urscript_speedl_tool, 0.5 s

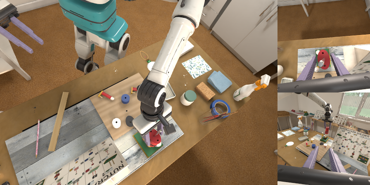R -337 464 393, 80 40 -45, -49 1 -87, 40. L 126 593 92, 21 94 -28, -79 -1 -61, 56. Base. Camera 801, 10 90 43, 99 -11 0

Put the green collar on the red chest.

speedl(in_tool([0.000, 0.000, 0.000, 0.00, 0.00, 0.00]), a=5) # right
rq_move(175) # right
speedl(in_tool([-0.110, -0.023, -0.066, 0.06, -0.03, -0.15]), a=5) # left
rq_move(143) # left
set_base([0.000, 0.000, 0.000])
